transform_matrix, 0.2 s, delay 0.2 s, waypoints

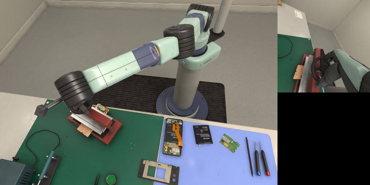R 713 97 185, 0 0 -100, 4 -100 0, 88, tips 13 -6 125, 20 98 126, 3 96 126, -12 96 122, -28 96 106. Camera 671 524 742, -24 -50 -83, -83 55 -9
matrix: 0.999 0.041 -0.002 0.713 0.041 -0.999 -0.003 0.097 -0.002 0.002 -1.000 0.185; gripper: 0.088; thumb: 0.013 -0.006 0.125; index: 0.020 0.098 0.126; middle: 0.003 0.096 0.126; ring: -0.012 0.096 0.122; little: -0.028 0.096 0.106

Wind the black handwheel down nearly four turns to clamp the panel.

matrix: 0.987 0.161 -0.001 0.716 0.161 -0.987 0.007 0.098 0.000 -0.008 -1.000 0.189; gripper: 0.074; thumb: 0.013 -0.007 0.125; index: 0.020 0.099 0.126; middle: 0.003 0.097 0.126; ring: -0.012 0.097 0.122; little: -0.028 0.098 0.106
